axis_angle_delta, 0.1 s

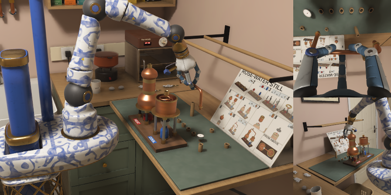R 553 -34 226, 42 8 -90, 42 87 27, 26, tips 0 -26 146, 23 14 146, -8 5 144. Base. Camera -116 -1215 708, 33 86 -38, 94 -35 3

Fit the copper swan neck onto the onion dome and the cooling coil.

position: -3.8 -0.1 4.1; rotation: 0.02 0.99 0.16 0.4; gripper: 1.1; thumb: 0.0 0.2 -0.1; index: -0.4 0.2 -0.1; middle: 0.9 -0.5 -0.5
base: 0.0 0.0 0.0
